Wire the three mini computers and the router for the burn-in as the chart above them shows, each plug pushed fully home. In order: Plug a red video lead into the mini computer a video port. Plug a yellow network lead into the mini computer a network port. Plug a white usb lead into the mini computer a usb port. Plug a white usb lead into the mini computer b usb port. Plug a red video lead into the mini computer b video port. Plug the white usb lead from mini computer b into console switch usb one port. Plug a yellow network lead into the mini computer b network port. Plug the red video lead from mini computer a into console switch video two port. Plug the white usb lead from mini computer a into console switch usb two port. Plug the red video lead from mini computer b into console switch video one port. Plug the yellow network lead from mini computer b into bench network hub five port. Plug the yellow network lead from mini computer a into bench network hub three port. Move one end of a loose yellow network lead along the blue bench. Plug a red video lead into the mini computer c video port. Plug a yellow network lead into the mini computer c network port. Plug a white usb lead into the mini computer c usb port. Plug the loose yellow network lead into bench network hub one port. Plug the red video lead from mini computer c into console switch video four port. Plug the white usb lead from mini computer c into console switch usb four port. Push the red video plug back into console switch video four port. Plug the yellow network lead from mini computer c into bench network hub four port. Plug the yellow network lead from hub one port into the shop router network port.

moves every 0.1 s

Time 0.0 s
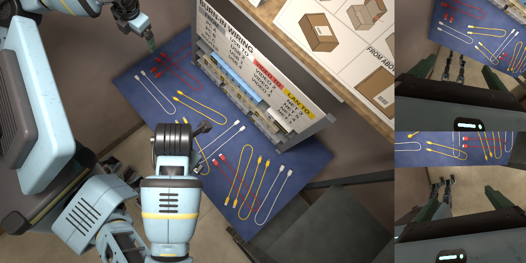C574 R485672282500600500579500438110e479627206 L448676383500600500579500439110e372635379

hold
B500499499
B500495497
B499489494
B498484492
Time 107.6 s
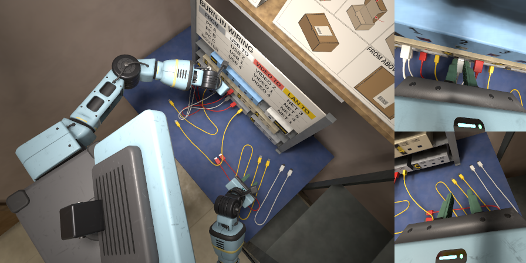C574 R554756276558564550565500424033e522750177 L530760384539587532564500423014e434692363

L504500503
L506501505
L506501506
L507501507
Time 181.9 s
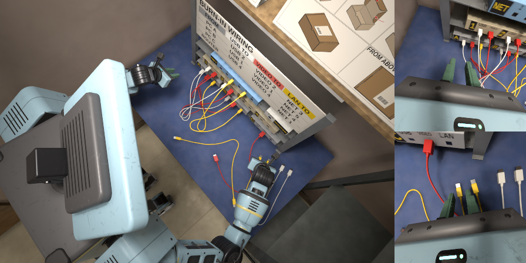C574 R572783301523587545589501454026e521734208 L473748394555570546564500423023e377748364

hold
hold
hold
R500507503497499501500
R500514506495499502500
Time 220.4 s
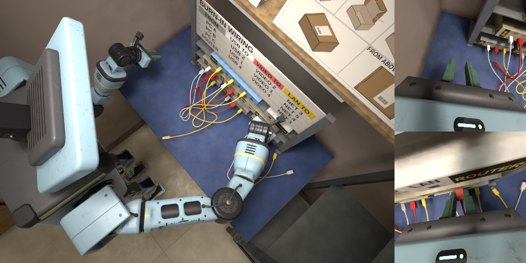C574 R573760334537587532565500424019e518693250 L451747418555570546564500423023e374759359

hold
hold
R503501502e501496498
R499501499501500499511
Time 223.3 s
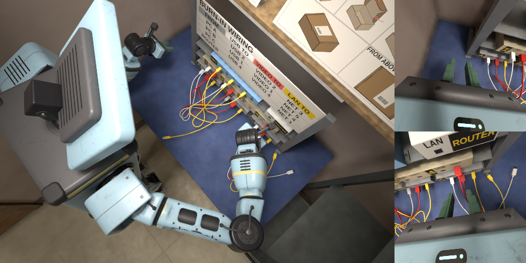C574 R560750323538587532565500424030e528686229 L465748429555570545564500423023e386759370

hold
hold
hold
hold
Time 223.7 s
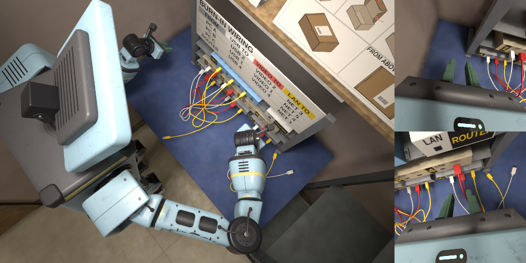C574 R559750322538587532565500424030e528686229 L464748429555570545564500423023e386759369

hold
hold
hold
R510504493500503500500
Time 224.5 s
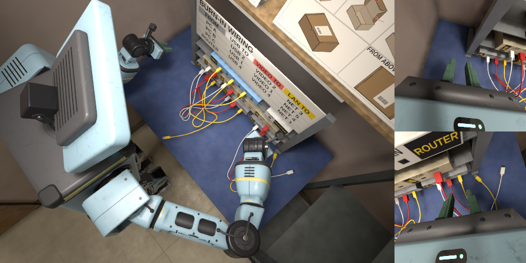C574 R571755313541587528555500417030e527688226 L464748428555570546564500423023e386759369

R540521468500511500500e499504497
R539521469500511499500e500504501
R539521470500510499500e500506503
R539523470500510499500e501508507
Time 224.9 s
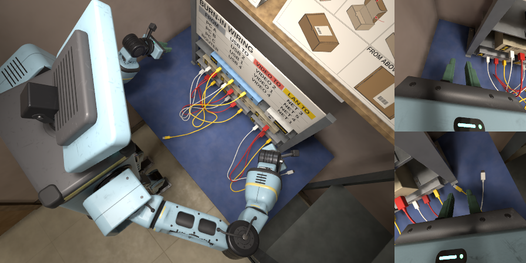C574 R588764301545587521542500409030e527690226 L464747429555570546564500423023e386759369

R538526471500510500500
R536528472500509500500
R533530474500509499500
R524528481500506499500
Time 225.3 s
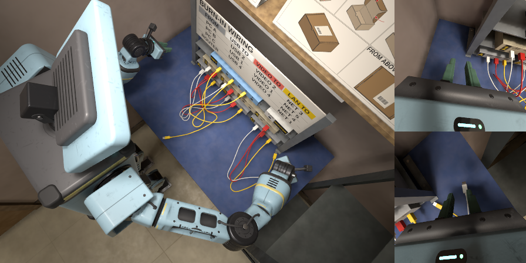C574 R604777289548587514529500404030e528696232 L464748428555570546564500423023e386759369

R513523490
R505513496
hold
R500500500
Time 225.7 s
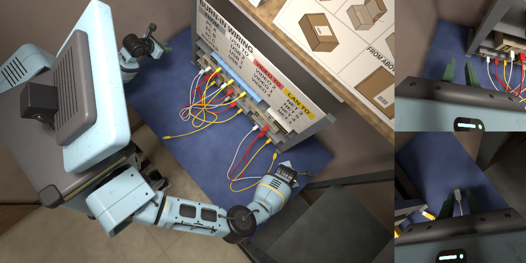C574 R608783286548586514527500404030e528700235 L464748429555570546564500423023e386759369

hold
R500502501
R499508504
R498515506499499500500
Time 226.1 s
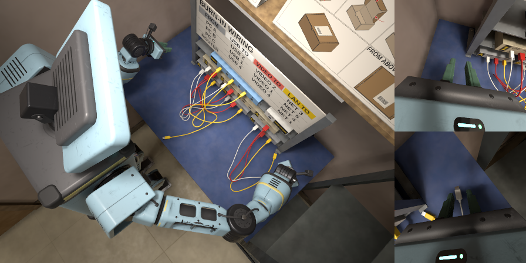C574 R608785287548587514527500404030e528701236 L464748428555570546564500423023e386759369

R498516505
R500514502
R500509501
R500505500500500500470
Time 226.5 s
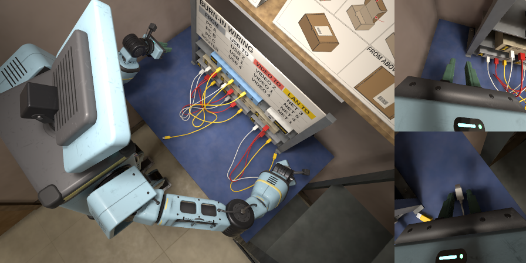C574 R607790288548587513527500404030e527704240 L464748428555570546564500423023e386759369

hold
hold
hold
R499498501
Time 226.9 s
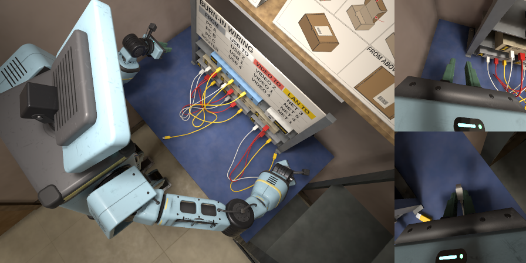C574 R607791288548587513528500404015e527704240 L464748429555570546564500423023e386759369

R496487504500498500500
R490475508501497500500e503481485
R479466517501495500500
R467465526500492501500
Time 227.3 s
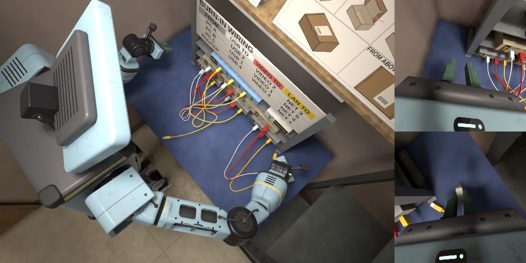C574 R601780293548586517533500406015e528698234 L464748428555570546564500423023e386759369

R460467533500490501500
R457472536500490501500
R456476538500490500500
R455478540500490500500e502491503
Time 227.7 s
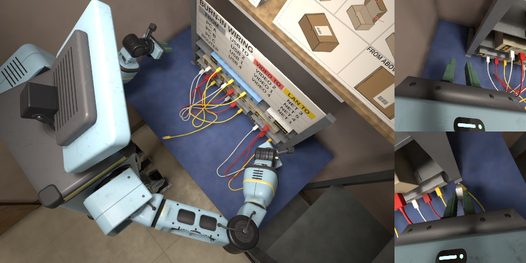C574 R584769306545586523545500411015e527692229 L464748429555570546564500423023e386759369

R456480541500490501500e504492509
R456482542500490501500e505495515
R458486545499490501500e506498521
R463486546500490500500e506498526
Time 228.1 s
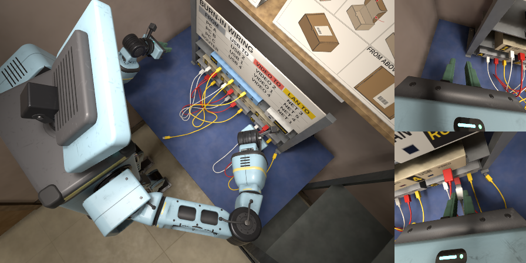C574 R564760326540587529559500419015e529690235 L464748428555570546564500423023e386759369

R476494541500492500500
R489498532501495500500
R498501517
hold
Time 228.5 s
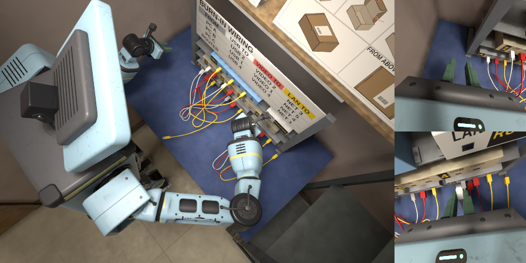C574 R559759337538587532564500423015e531691244 L464748429555570546564500423023e386759369

R501500499500500500500
hold
hold
hold
R506501501500499500500
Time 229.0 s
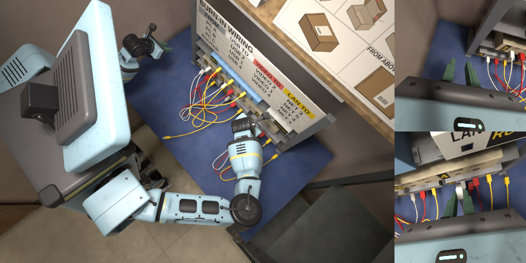C574 R559759337538587532564500423015e531691244 L464748429555570546564500423023e386759369

R511501503
R511501504500499500500
R508501505
R506500505
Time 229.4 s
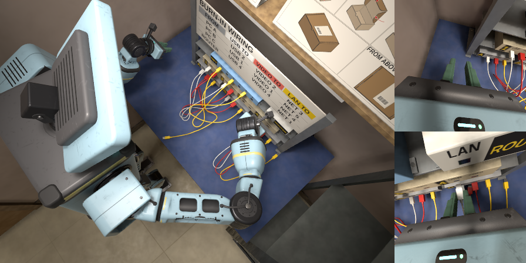C574 R563760338538587533565500424015e531691246 L464748429555570546564500423023e386759369

R504500504
R504500503
R503500503
R504500503
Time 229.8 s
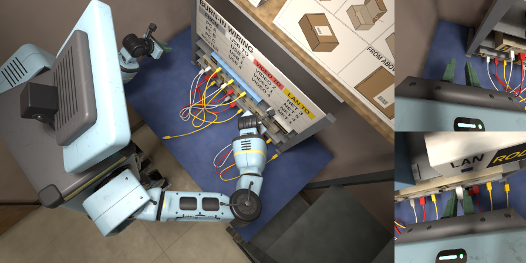C574 R565759340538587533565500424015e531691248 L464748428555570546564500423023e386759369

R506500504
R507500505
R509500506
R510501507
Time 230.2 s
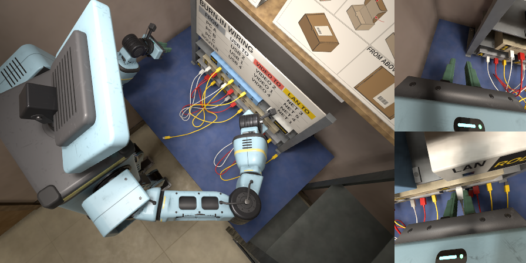C574 R565759341537587532565500424015e531691250 L464748428555570546564500423023e386759369

R511501508
hold
hold
hold
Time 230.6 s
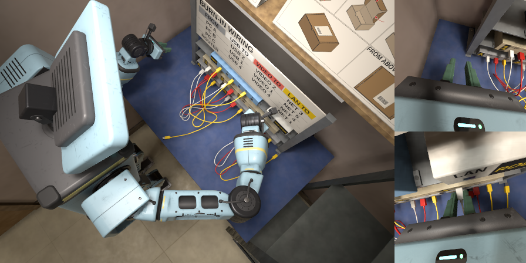C574 R566759341537588532565500424015e531691251 L464747428555570546564500423023e386759369

R505501503
R501501500501500498511
R501500500
R501500500
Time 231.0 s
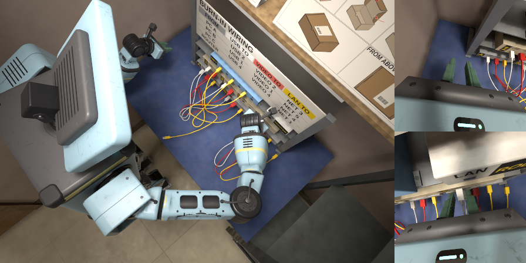C574 R567759342538587532565500424026e531692250 L464748429555570546564500423023e386759369

hold
R497499498e500496498
R490493492e500493490
R481487483500500501500e499491479
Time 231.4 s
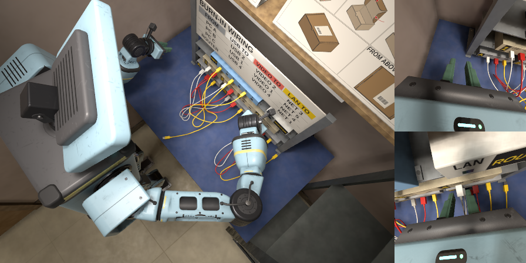C574 R564757339538587532565500424026e531690248 L464748429555570546564500423023e386759369

R469488471499501502500e497492468
R459494462498501502500e495495462
R455504459498500502500e492499461
R455514459498500503494e490503464
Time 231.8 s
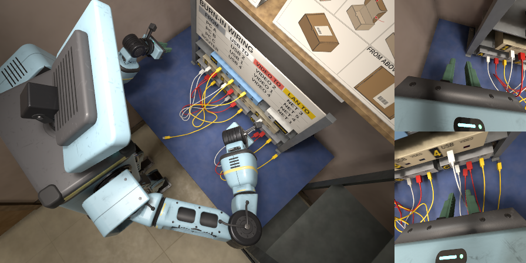C574 R547756323536588531565500424026e529688233 L464748428555570546564500423023e386759369

R458523460498501503500e490506469
R461534462497501503500e491509475
R467542468498500502500
R474546475499500501500
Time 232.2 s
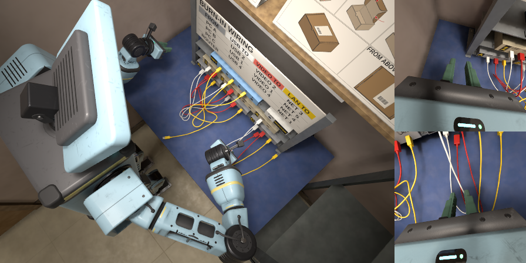C574 R531771308533590528564500423020e525692222 L464747429555570546564500423023e386759369

R483545484
R493533493499500501500
R498518498
hold
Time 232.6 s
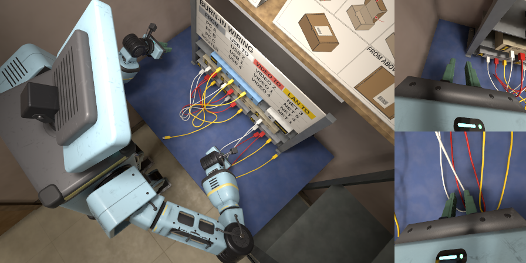C574 R528783305532591527564500423020e524698222 L464748429555570546564500423023e386759369

hold
hold
R499505500500495500503
R499510501500491500500
R500513500500492500500
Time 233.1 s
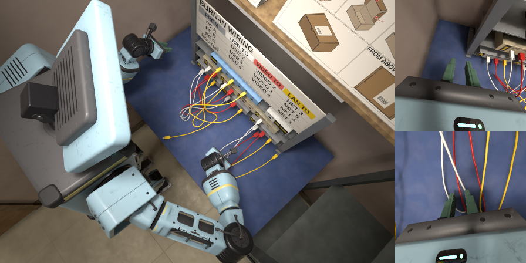C574 R528785305531591529569500427023e524698222 L464748429555570546564500423023e386759369

R500512500500496500500
R499508500500498500500
hold
R500501500
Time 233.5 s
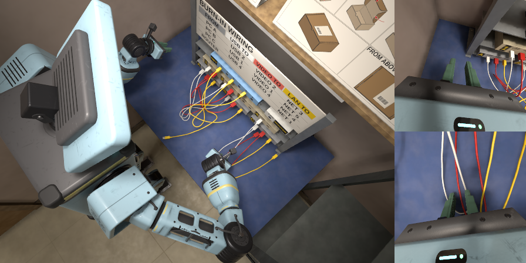C574 R528789305529591530572500430023e524700222 L464748429555570546564500423023e386759369

hold
hold
R500502500
R500505500
R500506500
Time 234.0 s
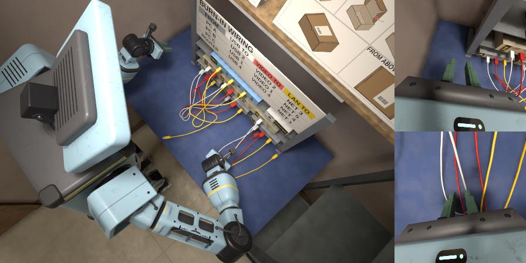C574 R528790305530591530572500430023e524700223 L464748429555570546564500423023e386759369

R500500500
hold
hold
hold
hold
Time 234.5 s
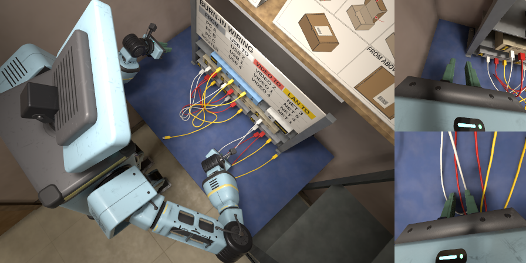C574 R528789305529591530572500430023e524700223 L464748429555570546564500423023e386759369

hold
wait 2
R499500500500501500477
hold
hold
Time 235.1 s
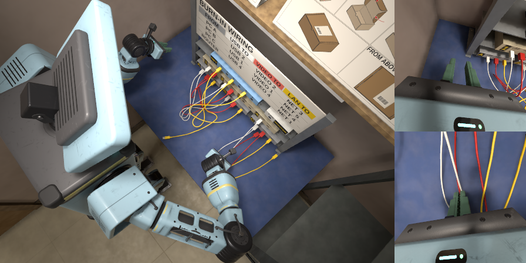C574 R528789305530591530571500430002e524700223 L464748429555570546564500423023e386759369

hold
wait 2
R494497495
R487492490501499500500
R480487486
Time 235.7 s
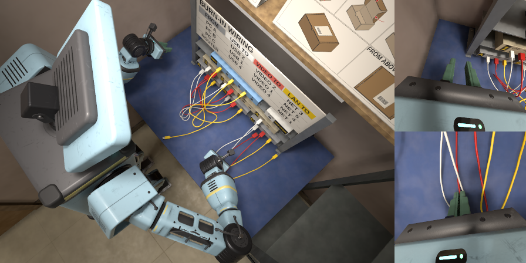C574 R525788303530590531572500430002e523700220 L464748429555570546564500423023e386759369

R476483485500498500500
R477478486499495501500
R479474487498492502500
R482470490497489502500
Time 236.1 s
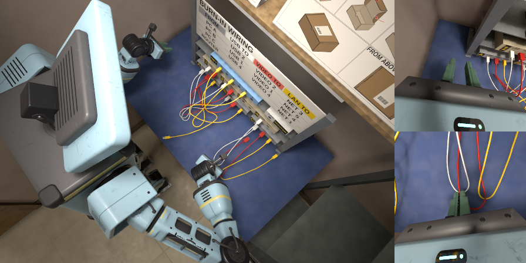C574 R516779297526591532576500435002e519695212 L464748429555570546564500423023e386759369

R484468493497487503500
R487466495496484503500
R490465497495481503500
R492466499496479503500
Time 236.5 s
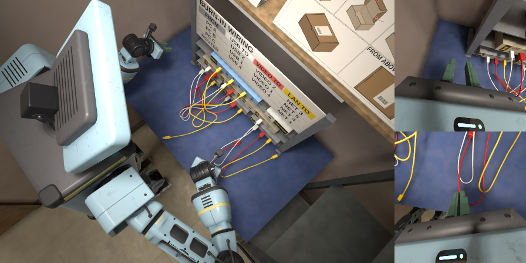C574 R510764294516594531589500455002e516688205 L464748429555570546564500423023e386759369

R494468500497478502500
R496470501497476501500
R498471502497475501500
R500473502497475501500
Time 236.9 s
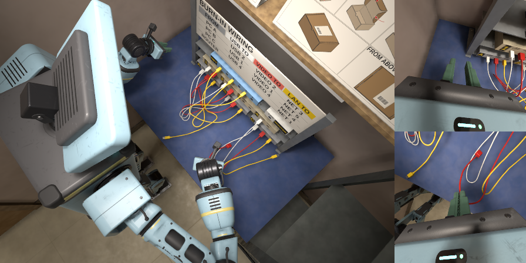C574 R508751294504595530599500488002e514684202 L464748428555570546564500423023e386759369

R500475503498474501500
R501476503498473500500
R502477504498473500500e506493506
R502481504499478500500e506492507
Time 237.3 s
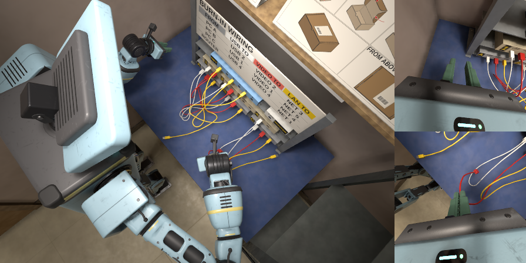C574 R509740295493596526596500527002e515682204 L464748428555570546564500423023e386759369

R501487502500484500500
R500494500500491500500
hold
hold
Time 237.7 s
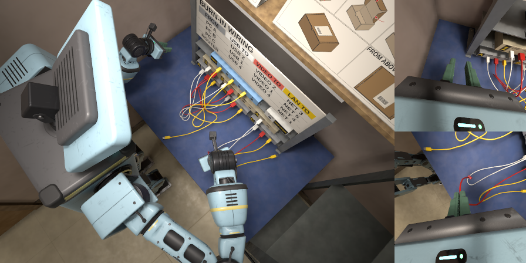C574 R509737296489596524591500542002e516680205 L464748429555570546564500423023e386760369

hold
hold
hold
hold
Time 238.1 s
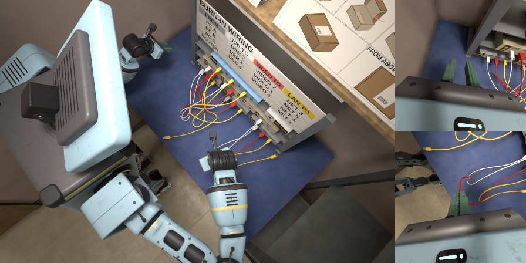C574 R509737296489596524591500542002e516680205 L464748429555570546564500423023e386760369

R503491501500494500500
R506485500500487500500
R502497496500482500500
R496515491500481500500
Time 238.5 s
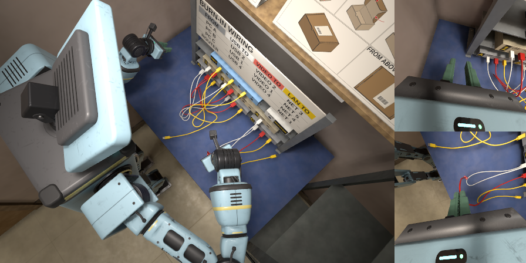C574 R510733296486596523585500553002e517680205 L464748429555570546564500423023e386760369

R496527487500485500500
R501530486500492499500
R507530487500499499500
R511529488499504500500
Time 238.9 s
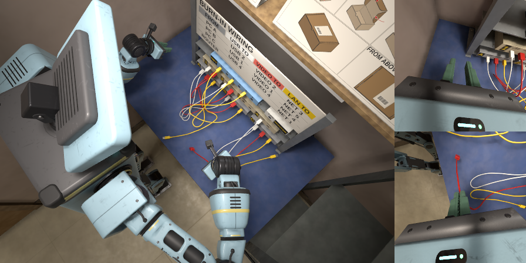C574 R510746290483596520574500567002e514682202 L464748428555570546564500423023e386760369

R513528489499505500500
R513528488500504500500
R512528487500503499500
R510528486
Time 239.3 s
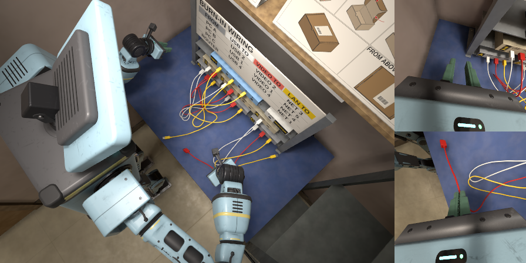C574 R516758285483597520578501562002e513684200 L464748429555570546564500423023e386760369

R510528485
R510528484500499500500
R510528484500498500500
R509528485
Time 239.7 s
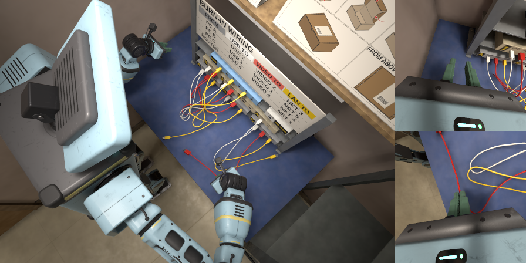C574 R520771279483597520577501563002e512686199 L464748429555570546564500423023e386760369

R510529484500499499500
R511528484
R511527484
R511526485
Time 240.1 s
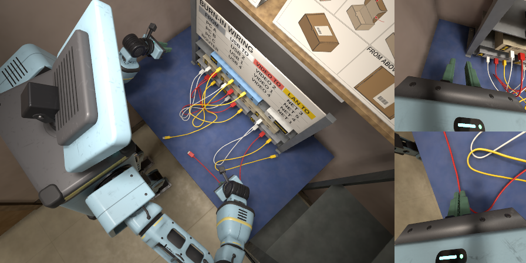C574 R524783272483597520577500564002e512688199 L464748428555570546564500423023e386760369

R509521488
R507515492500500500528
R504508495
hold
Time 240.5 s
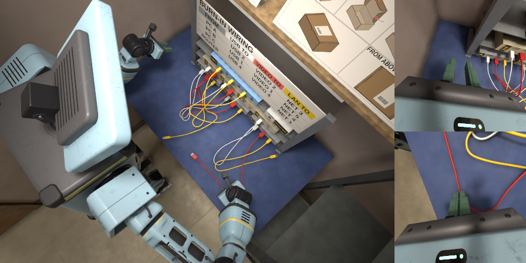C574 R527790268483596520577500564002e513689201 L464748429555570546564500423023e386760369

hold
hold
hold
hold
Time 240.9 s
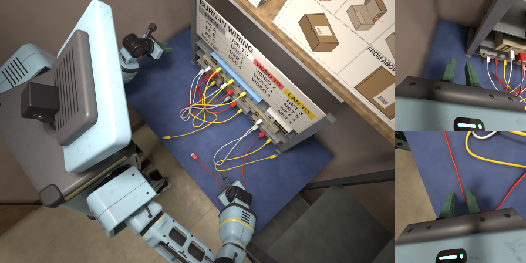C574 R527790268483596520577500564030e513689201 L464748429555570546564500423023e386760369

hold
R500498500
R500491500
R500482500
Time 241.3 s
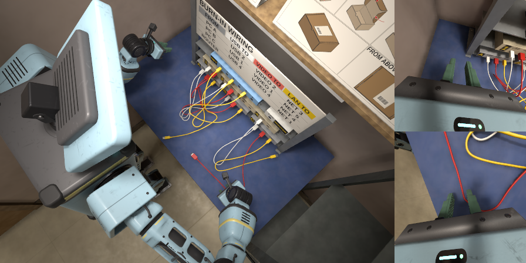C574 R528787268483597520577500564030e512689200 L464748429555570546564500423023e386760369

R500473501
R499469501
R499479500
R500492500
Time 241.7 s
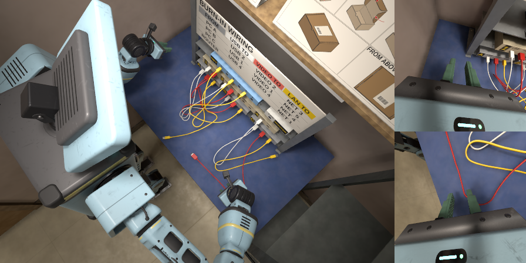C574 R527777268483597520577500564030e509686196 L464748428555570546564500423023e386760369

hold
hold
R491499511502500502503
R480497523504499503500
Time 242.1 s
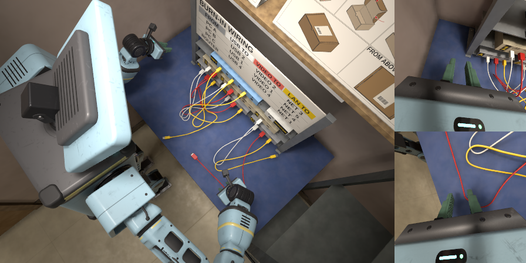C574 R525777271481596522577500564033e509686196 L464748428555570546564500423023e386760369

R469497535506498504500
R463497542507498505500e514504517
R459498547507497506500
R460500547507497506500
